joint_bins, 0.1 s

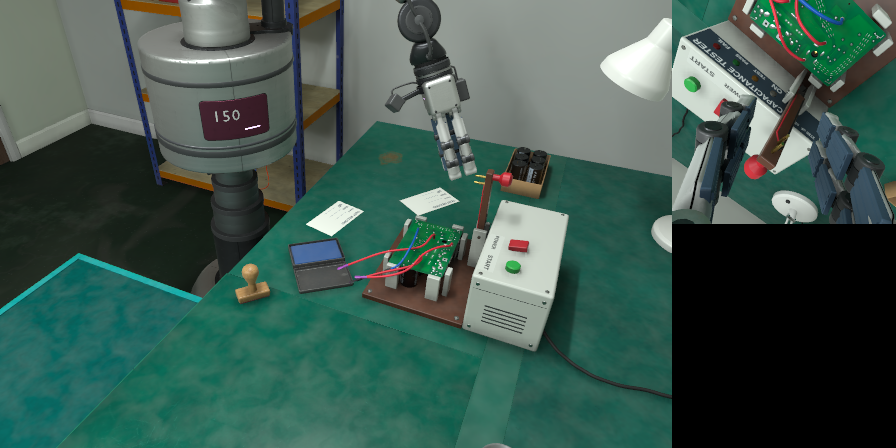R joints -37 48 104 -28 5 -6, 497 346 238, 35 22 -91, -90 36 -26, 56. Torso joints 199. Camera 1214 -149 695, -77 28 -58, 34 94 0

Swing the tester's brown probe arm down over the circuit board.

128 130 126 142 122 127 119 128
